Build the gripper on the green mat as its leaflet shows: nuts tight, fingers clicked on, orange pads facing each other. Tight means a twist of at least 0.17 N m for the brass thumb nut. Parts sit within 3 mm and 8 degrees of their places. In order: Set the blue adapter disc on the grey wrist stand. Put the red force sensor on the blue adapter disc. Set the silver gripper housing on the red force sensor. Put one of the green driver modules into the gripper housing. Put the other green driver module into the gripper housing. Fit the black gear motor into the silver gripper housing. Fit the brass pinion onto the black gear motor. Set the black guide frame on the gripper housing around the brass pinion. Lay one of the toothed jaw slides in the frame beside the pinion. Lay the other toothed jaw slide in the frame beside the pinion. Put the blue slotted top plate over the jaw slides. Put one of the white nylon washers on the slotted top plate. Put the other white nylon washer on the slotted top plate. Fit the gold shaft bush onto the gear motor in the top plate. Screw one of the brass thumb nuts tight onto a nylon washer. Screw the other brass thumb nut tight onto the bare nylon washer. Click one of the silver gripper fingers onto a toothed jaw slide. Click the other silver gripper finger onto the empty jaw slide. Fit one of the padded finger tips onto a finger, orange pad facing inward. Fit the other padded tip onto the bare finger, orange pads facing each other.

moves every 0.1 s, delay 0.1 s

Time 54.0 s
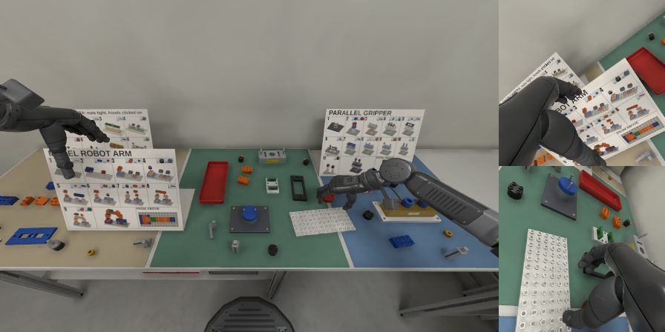C545 R576637339500600500407500536068t515505624i523589626m506588626r490540566l479539560e630581262 L410566324500600500501500400096t515512623i521394624m504394625r487393622l472396602e365553246 E500545

hold
hold
hold
hold
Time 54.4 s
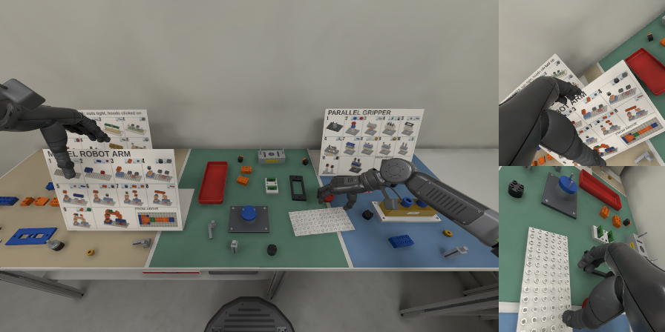C545 R575637339500600500407500536068t515505624i523589626m506588626r490540566l479539560e629581262 L410566324500600500501500400096t515512623i521394624m504394625r487393622l472396602e363553247 E500545

R502497511
R506495523
R509493535
R511493540
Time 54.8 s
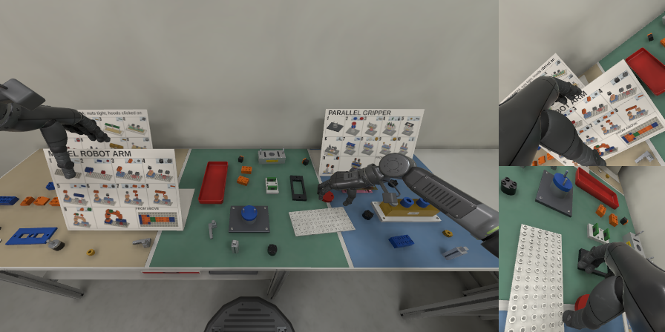C545 R577636344500600500407500536068t515505624i523589626m506588626r490540566l479539560e628582265 L410566324500600500501500400096t515512623i521394624m504394625r487393622l472396602e364553247 E500545

R510499541
R509508536
R506518524
R503522512
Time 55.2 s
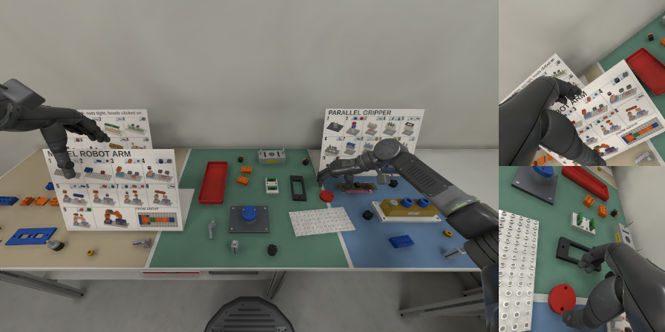C545 R581637359499600500407500536068t515505624i523589626m506588626r490540566l479539560e620585277 L410566324500600500501500400096t515512623i521394624m504394625r487393622l472396602e364553246 E500545

R501517503
hold
hold
hold
